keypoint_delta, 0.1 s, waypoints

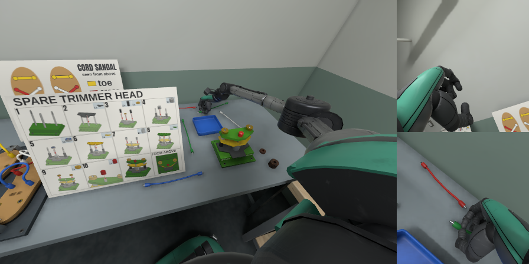R 49 460 637, -21 97 -12, -50 0 87, 0, tips 18 37 106, 19 52 107, 6 43 71, -10 40 63, -21 39 57. L -414 -129 164, -38 66 65, 33 76 -57, 15, tips 17 -25 107, 17 -68 108, 7 -43 75, -10 -40 66, -21 -39 60. Base. Head -30 38. Camera 456, 4 70 72, 100 -6 0

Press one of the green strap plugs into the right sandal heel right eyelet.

R502488496500500501500500501t500509495i501492495m500500496r500500496l500500497 L500500500501503497499496502t500500500i500500500m500500500r500500499l500500500 B500500499 E501499
